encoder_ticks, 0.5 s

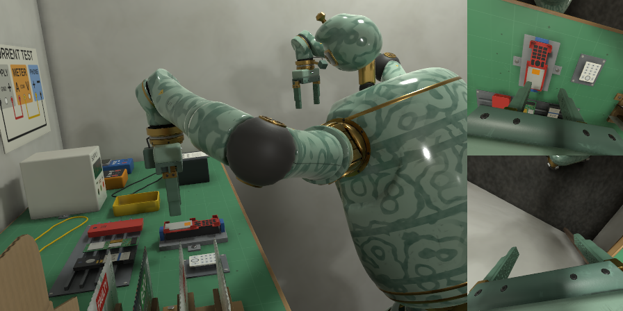R joints 147 51 -105 74 -126 141 149, 580 -384 166, 0 0 -100, 0 100 0, 110. L joints 78 112 -36 123 159 -129 114, 344 473 85, 0 1 -100, -74 67 0, 53. Torso joints 130. Base. Camera -296 995 338, 66 -72 -20, -75 -66 -10
3725,2627,848,2894,614,3655,3740,110,2937,3320,1638,3445,3859,576,3340,53,130,0,0,2048

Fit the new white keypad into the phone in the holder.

3722,2626,849,2894,614,3653,3741,110,3161,3548,1397,3512,3840,582,3141,53,130,0,0,2048
